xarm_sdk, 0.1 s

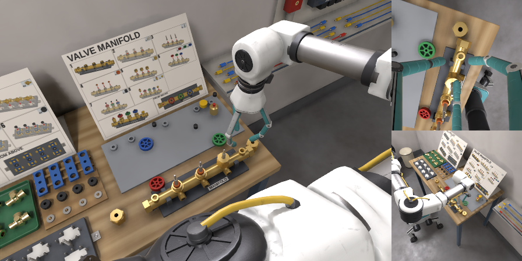R 375 -464 127, 0 0 -100, -100 10 0, 48, tips 0 -30 199, 26 15 200, -26 15 200. Base. Camera 10 -193 769, 55 -20 -81, -38 -92 -3
arm.set_servo_cartesian([375.3, -463.5, 126.8, 179.9, 0.1, -95.6])
arm.set_gripper_position(231)
arm.move_thumb(0.0, -30.0, 199.2)
arm.move_index(25.8, 15.2, 199.9)
arm.move_middle(-26.4, 15.4, 199.6)
base.move(0.0, 0.0, 0.0)

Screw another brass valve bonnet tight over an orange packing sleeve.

arm.set_servo_cartesian([381.8, -486.4, 116.4, 179.8, 0.2, -72.1])
arm.move_thumb(0.0, -29.8, 199.2)
arm.move_index(25.9, 15.4, 199.8)
arm.move_middle(-26.6, 15.5, 199.6)
base.move(0.0, 0.1, 0.0)
